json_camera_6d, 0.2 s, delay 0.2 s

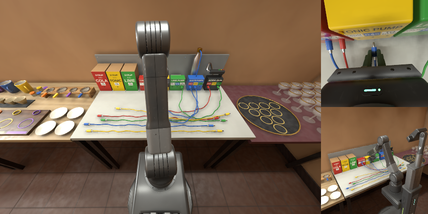R 14 -149 907, 0 37 93, 100 -1 1, 14. Base. Head 0 46. Camera 600, 0 -70 -72
{"arm": {"position": [0.014, -0.149, 0.907], "rotation": [-0.008, -0.931, 0.365, 1.000, -0.007, 0.005], "gripper": 0.014}, "base": [0.000, 0.000, 0.000], "head": [-0.003, 0.799]}

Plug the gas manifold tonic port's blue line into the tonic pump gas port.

{"arm": {"position": [0.013, -0.159, 0.919], "rotation": [-0.008, -0.931, 0.366, 1.000, -0.007, 0.005], "gripper": 0.000}, "base": [0.000, 0.000, 0.000], "head": [-0.002, 0.799]}
